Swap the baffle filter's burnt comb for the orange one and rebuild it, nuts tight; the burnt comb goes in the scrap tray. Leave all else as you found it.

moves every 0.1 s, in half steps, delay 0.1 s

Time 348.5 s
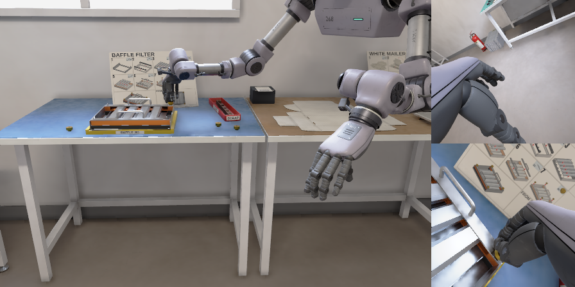C520 R446591645499600500460500592000t524551618i521556625m505561627r489552621l471554609e539548639 L562584422500600500584500554096t515512623i526395624m505394625r484394622l460398603e638551491

R512508497500538497500i498478490l500498500
R507508490500528497500m500487494
R506508489500520497500t498520488i498476489r500499500l500498500
R508508489498514499500m500487494r500499500
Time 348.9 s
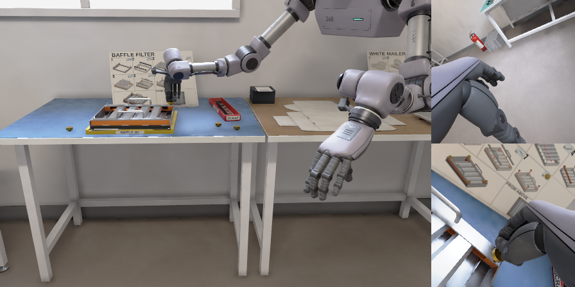C520 R447591647499600501483499599000t522553617i521558626m505556626r489551621l471552609e534544634 L562584422500600500584500554096t515512623i526395624m505394625r484394622l460398603e638551491

R508508489498514499500
R507506488498514499500i498475489r500499500
R505506486498512499500m500487494
R505506486498508499500
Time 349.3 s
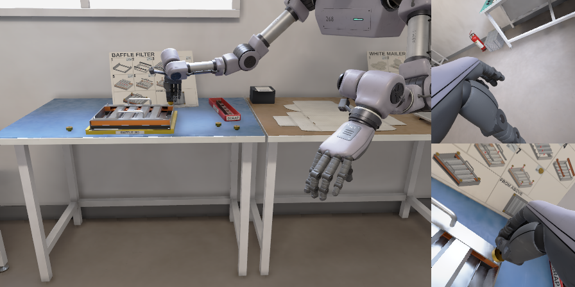C520 R447591647499600501493499600000t521554617i521559626m505556626r489549621l471551609e532541632 L562584422500600500584500554096t515512623i526395624m505394625r484394622l460398603e638551491

Ri498474488m500486493l500499500
hold
hold
R501502496500500500500
